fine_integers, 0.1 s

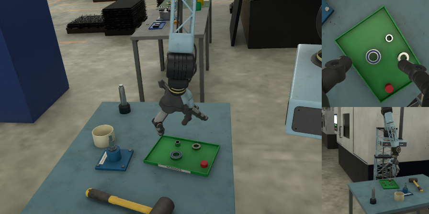R 556 -70 1000, 22 -20 -95, -59 -81 3, 79, tips 0 -53 176, 30 122 159, 0 50 178, -30 122 159. Camera 170 774 1591, 40 -78 -48, -91 -41 -9
55600,-6976,99980,28442,-9230,4177,7936,0,-5291,17610,3034,12205,15941,0,4974,17785,-3034,12205,15942

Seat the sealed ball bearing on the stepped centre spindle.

55420,-6861,96181,28441,-9237,4196,6233,0,-4450,16954,3034,12552,15612,0,4009,16904,-3034,12552,15611
